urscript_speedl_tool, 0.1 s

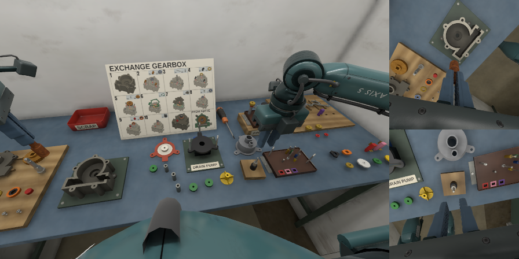R 207 335 287, 0 100 -1, 99 0 16, 20. L -378 252 228, 0 100 1, 55 1 -84, 5. Base. Head -9 45. Camera 1353, 0 70 71, 100 0 0

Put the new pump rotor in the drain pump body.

speedl(in_tool([-0.002, -0.003, 0.111, 0.00, 0.00, 0.00]), a=5) # right
rq_move(208) # right
speedl(in_tool([0.000, 0.000, 0.000, 0.00, 0.00, 0.00]), a=5) # left
rq_move(255) # left
set_base([0.000, 0.000, 0.00])
set_head([0.00, 0.00])
